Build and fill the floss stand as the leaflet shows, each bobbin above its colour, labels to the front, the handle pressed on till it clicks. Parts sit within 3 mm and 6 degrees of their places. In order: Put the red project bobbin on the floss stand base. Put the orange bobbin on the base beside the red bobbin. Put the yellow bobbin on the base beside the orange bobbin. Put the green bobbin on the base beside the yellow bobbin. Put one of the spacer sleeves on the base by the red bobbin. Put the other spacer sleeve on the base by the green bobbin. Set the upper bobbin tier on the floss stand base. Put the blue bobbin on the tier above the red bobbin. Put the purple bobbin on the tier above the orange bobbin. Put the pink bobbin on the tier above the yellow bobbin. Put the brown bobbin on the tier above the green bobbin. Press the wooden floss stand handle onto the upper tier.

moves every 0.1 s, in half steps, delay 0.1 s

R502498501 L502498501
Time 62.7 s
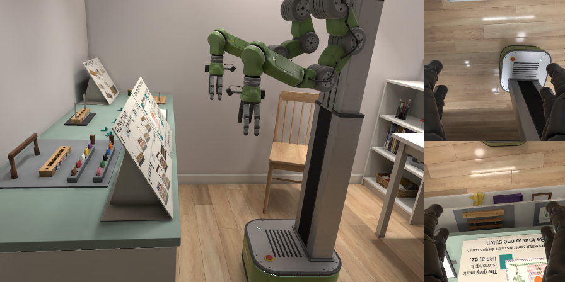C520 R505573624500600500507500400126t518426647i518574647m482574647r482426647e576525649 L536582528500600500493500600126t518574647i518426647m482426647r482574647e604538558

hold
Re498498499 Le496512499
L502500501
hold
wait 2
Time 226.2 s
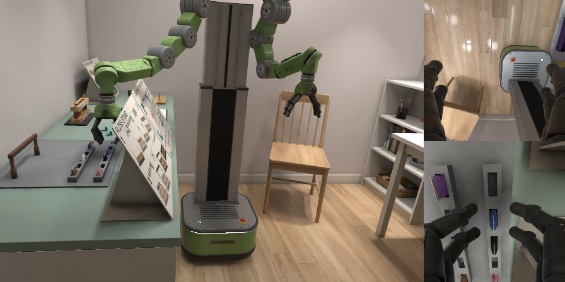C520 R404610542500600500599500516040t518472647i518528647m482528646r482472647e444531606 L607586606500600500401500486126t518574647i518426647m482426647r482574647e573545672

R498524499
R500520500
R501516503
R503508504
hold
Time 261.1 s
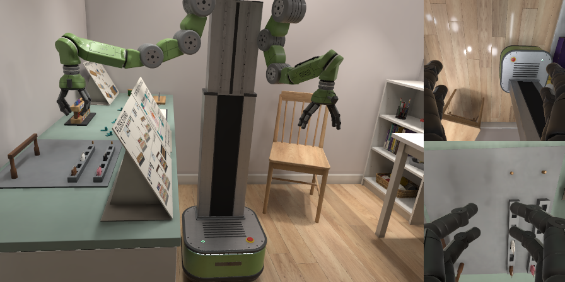C520 R369588554501600501599499515040t518472647i518528647m482528647r482472647e437531589 L613586562500600500401500486126t518574647i518426647m482426647r482574647e579545628

R565522416499500502500
R564524418
R562524417
R562524417
R562524417
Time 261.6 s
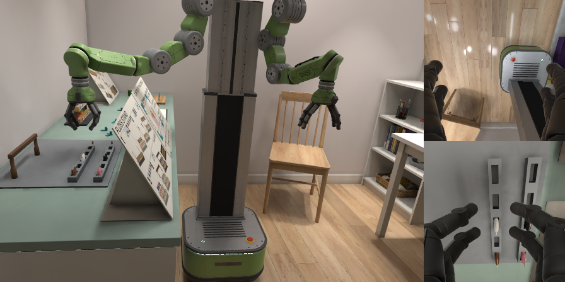C520 R386595531500600501599499515040t518472647i518528647m482528647r482472647e445535580 L613586562500600500401500486126t518574647i518426647m482426647r482574647e579545628

R564526418
R562526417
R561526420497500501500
R557524428
R551524436
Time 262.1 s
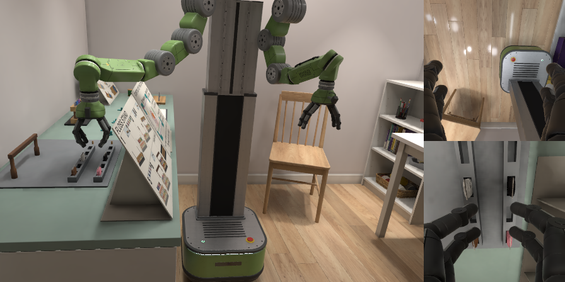C520 R403602509500600501599500515040t518472647i518528647m482528647r482472647e449534570 L613586562500600500401500486126t518574647i518426647m482426647r482574647e579545628

R540520448
R533516460
R525514472
R516512481497498501500
R508506493
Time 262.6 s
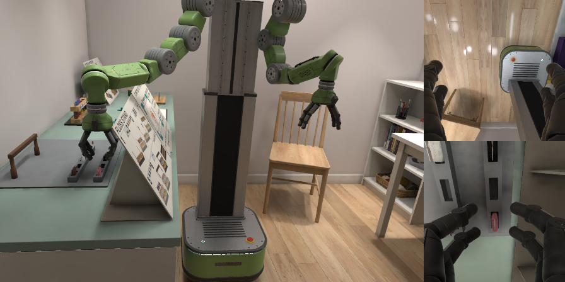C520 R410608498500600501599500515040t518472647i518528647m482528647r482472647e451532563 L613586562500600500401500486126t518574647i518426647m482426647r482574647e579545628

hold
R503498504
hold
R502500501
R499512497
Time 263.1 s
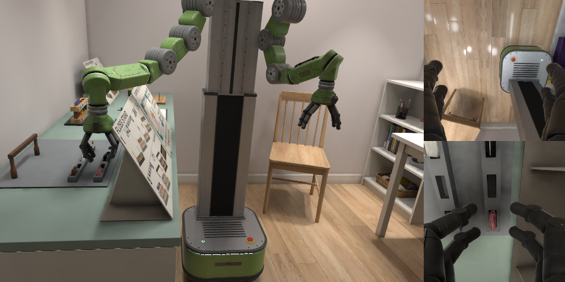C520 R411608498500600500599500515040t518472647i518528647m482528647r482472647e451532563 L613586562500600500401500486126t518574647i518426647m482426647r482574647e579545628

R498524495
R499528497
R500526500
R502522501
R501516503
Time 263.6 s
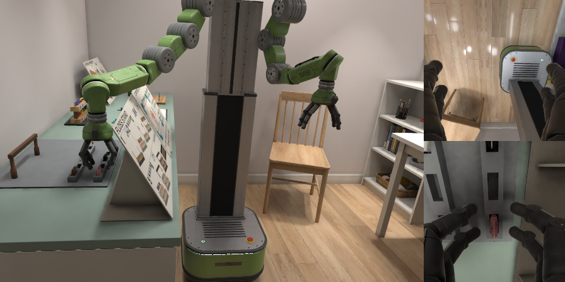C520 R410615497500600500599500515040t518472647i518528647m482528647r482472647e449530560 L613586562500600500401500486126t518574647i518426647m482426647r482574647e579545628

R501508503
hold
hold
R503498504
hold
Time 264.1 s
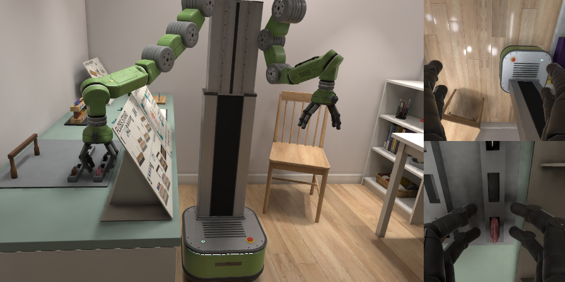C520 R410617497500600500599500515040t518472647i518528647m482528647r482472647e449530559 L613586562500600500401500486126t518574647i518426647m482426647r482574647e579545628

Rm500492500r500510500
Rm500488500r500511500
Rm500488500r500512500
Rm500487499r500512499
Rm500487497r500513498
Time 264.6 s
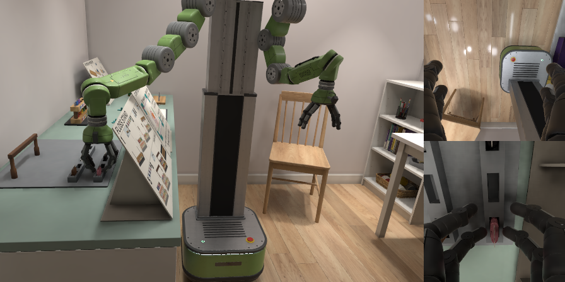C520 R410617497500600500599500516040t518472647i518528647m482516647r482484647e449530560 L613586562500600500401500486126t518574647i518426647m482426647r482574647e579545628

Rm500489497r500511498
Rm500487496r500513496
Rm500485495r500515495
Rr500514495
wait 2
R501490503
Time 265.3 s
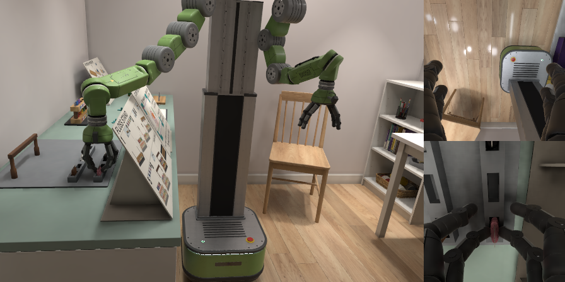C520 R410616497500600500599500516040t518472647i518528647m482512647r482488647e449530560 L613586562500600500401500486126t518574647i518426647m482426647r482574647e579545628

R501480503
R502466501
R504458502
R502456501
R501460503
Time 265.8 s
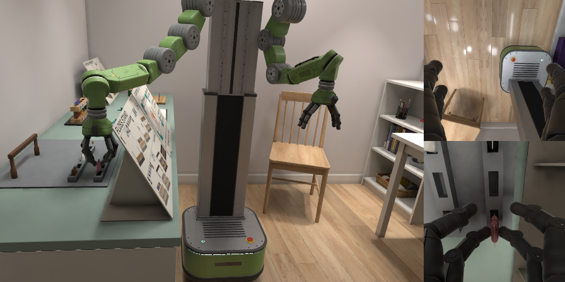C520 R410608497500600499599500515040t518472647i518528647m482512647r482488647e450531562 L613586562500600500401500486126t518574647i518426647m482426647r482574647e579545628

R501474503
hold
hold
hold
R494490513
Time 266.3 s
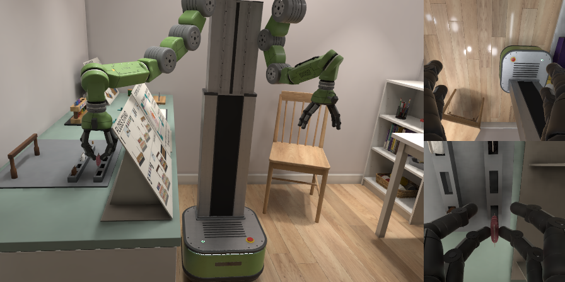C520 R410605497500600500599500515040t518472647i518528647m482512647r482488647e451531562 L613586562500600500401500486126t518574647i518426647m482426647r482574647e579545628

R484480528
R473472542502500501500
R464470556
R454470567503500499500
R447468577504500500500
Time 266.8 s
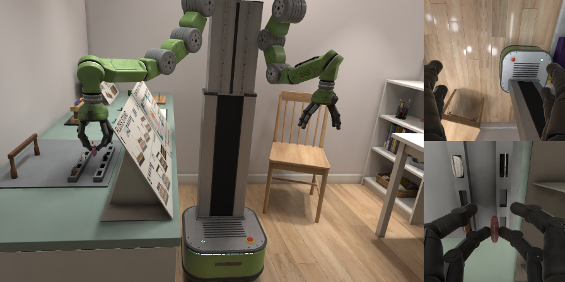C520 R402599508500600501599500516040t518472647i518528647m482512647r482488647e449534569 L613586562500600500401500486126t518574647i518426647m482426647r482574647e579545628

R443466581
R441466585504500500500
R441466585
R440468587504500500500
R440468587
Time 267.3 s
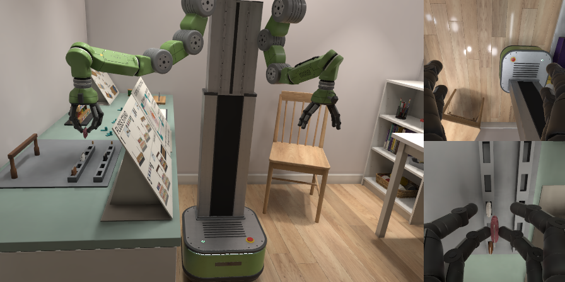C520 R386590530500600503599500516040t518472647i518528647m482512647r482488647e444533579 L613586562500600500401500486126t518574647i518426647m482426647r482574647e579545628

R441468585504500500500
R441470585
R440470587505500503500
R440470587
R440470587504500500500
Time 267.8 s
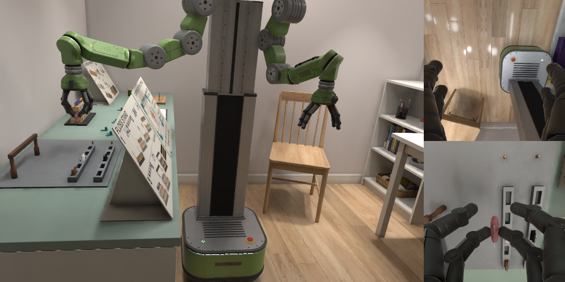C520 R369583553499600506599500516040t518472647i518528647m482512647r482488647e437529587 L613586562500600500401500486126t518574647i518426647m482426647r482574647e579545628

R440470587504500500500
R441470585
R440470587504500502500
R440472587e458466527
R441472585504502502500e456464527
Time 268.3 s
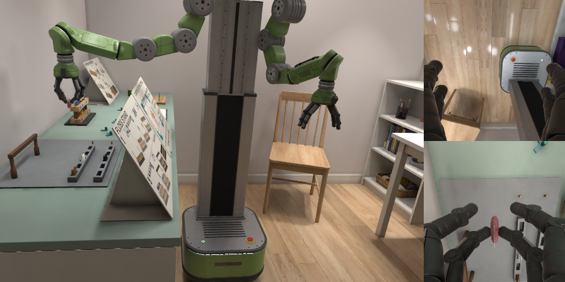C520 R352575576499600508599499516040t518472647i518528647m482512647r482488647e426522594 L613586562500600500401500486126t518574647i518426647m482426647r482574647e579545628

R442474583e456466527
R447478577504500502500e458468527
R454482569e464468525
R461486557504500502500
R470488548
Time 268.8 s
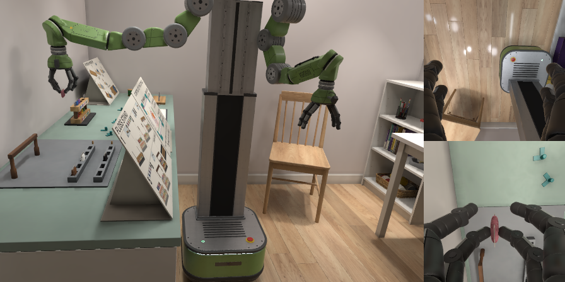C520 R338571595499599511599499515040t518472647i518528647m482512647r482488647e415513601 L613586562500600500401500486126t518574647i518426647m482426647r482574647e579545628

R479494534
R487498523
R494500513
hold
hold
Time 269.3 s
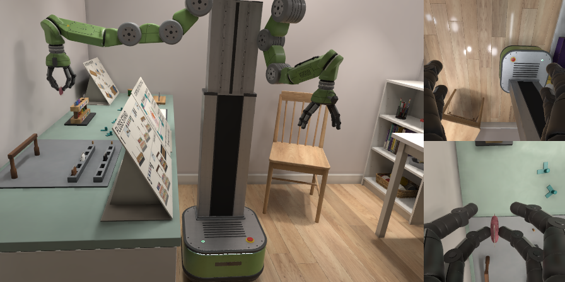C520 R335570600499599512599500515040t518472647i518528647m482512647r482488647e412510604 L613586562500600500401500486126t518574647i518426647m482426647r482574647e579545628

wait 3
R503498499
hold
hold
R502498501
hold
hold
B495500500
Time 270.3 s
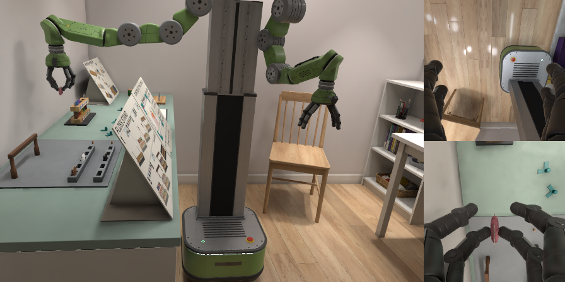C520 R335570600498599512599500515040t518472647i518528647m482512647r482488647e412510603 L613586562500600500401500486126t518574647i518426647m482426647r482574647e579545628

B485500500
B474500500
B465500500
B456500500
B449500500
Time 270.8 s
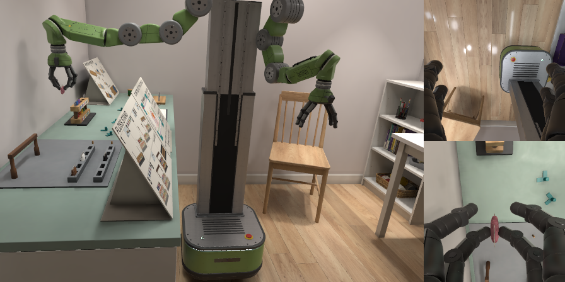C520 R333570611498599512599500515040t518472647i518528647m482512647r482488647e410510618 L612586574500600500401500486126t518574647i518426647m482426647r482574647e577545643

B443500501
B440500501
B438500500
B438500500
B440500500
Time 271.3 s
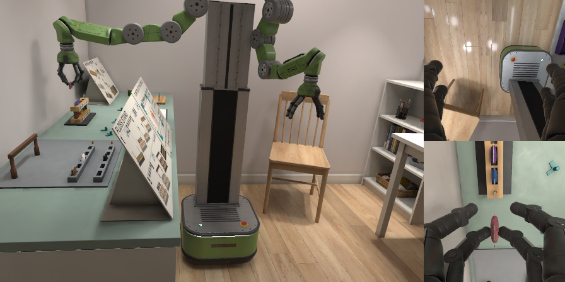C520 R329570643498599512599500515040t518472647i518528647m482512647r482488647e406510650 L608586605500600500401500486126t518574647i518426647m482426647r482574647e573545674

B443500500
B448501500
B455500500
B463500500
B473500500
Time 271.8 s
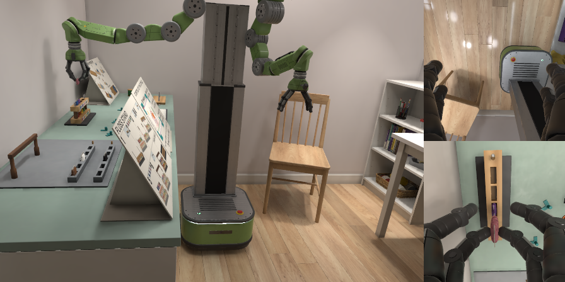C520 R325570671498599511599500515040t518472647i518528647m482512647r482488647e402510676 L604586634500600499401500486126t518574647i518426647m482426647r482574647e570545700

B484500500
hold
hold
hold
hold
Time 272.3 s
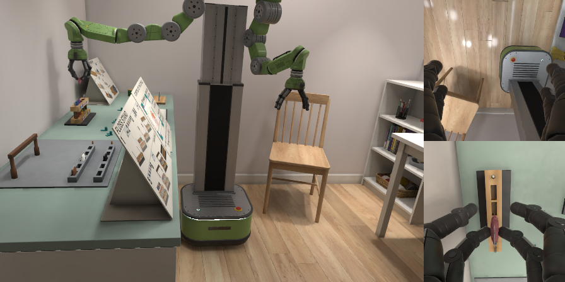C520 R324570676498599512599500515040t518472647i518528647m482512647r482488647e402510679 L603586639500600500401500486126t518574647i518426647m482426647r482574647e569545704

hold
hold
R502500505 L502500505
R502508501e498510499 L502510501e500510500
R503524499e498526499 L503526499e500526500
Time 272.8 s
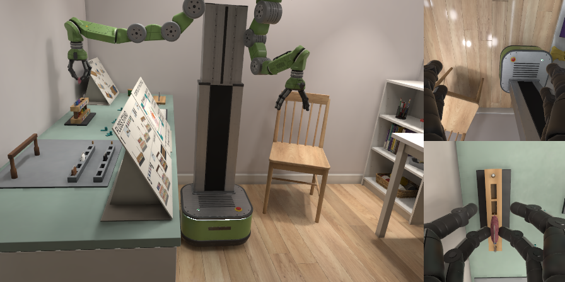C520 R324571676498599512599500515040t518472647i518528647m482512647r482488647e402511680 L603586639500600500401500486126t518574647i518426647m482426647r482574647e569546704

R503540499e500538500 L501542498e499540502
R503550499e500544500 L501552498e499546502
R502550501e498546499 L502552501e499548502
R504546502e498548499 L501550503e499548502
R501542503e500546500 L503546504e499546502
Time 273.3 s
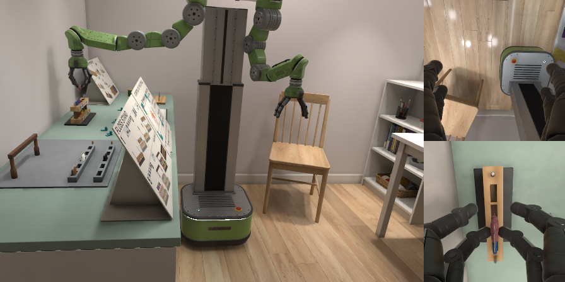C520 R324583676499599512599500515040t518472647i518528647m482512647r482488647e402523679 L603599638500600500401500486126t518574647i518426647m482426647r482574647e569558704

R502542501e498544499 L501544503e499544502
R502532501e498540499 L502534501e500540500
R504516502e500524500 L502518501e501526498
Re498508499
hold
